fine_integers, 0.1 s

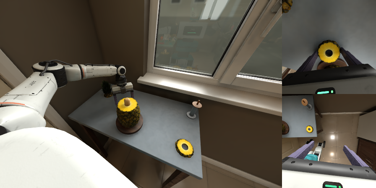R 402 -282 413, 0 0 -100, 0 -100 0, 128. L 473 388 20, -14 -17 -98, 77 -63 0, 99. Base. Head 33 40. Camera 142 46 523, 65 41 -64, 54 -84 0
40234,-28228,41331,-31398,19,7,12800,47329,38835,1965,27400,12965,-3086,9907,0,0,0,5676,6994

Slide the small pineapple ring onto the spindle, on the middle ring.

40233,-28228,41331,-31398,19,7,12800,47546,39199,3070,27517,13026,-2849,9777,-2,0,0,5667,6994
